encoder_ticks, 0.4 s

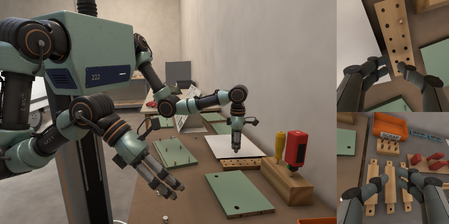R joints -12 15 136 15 -75 67, 482 -240 205, 73 12 -67, 44 -83 33, 14, tips 0 -16 145, 12 15 146, -12 15 147. L joints 24 4 84 4 -108 98, 540 264 83, 0 0 -100, 15 -99 0, 13, tips 0 16 146, 12 -14 146, -12 -15 147. Torso joints 738. Base. Camera 640 -557 458, -44 86 -25, 89 45 -4
1907,2221,3600,2214,1200,2808,14,0,-16,145,12,15,146,-12,15,147,2326,2093,3000,2091,819,3167,13,0,16,146,12,-14,146,-12,-15,147,738,0,0,2048

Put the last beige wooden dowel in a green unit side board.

1905,2222,3602,2214,1200,2808,14,0,-16,145,12,15,146,-12,14,146,2476,2081,2742,2074,929,3156,14,0,16,146,12,-15,146,-12,-14,146,738,0,0,2048
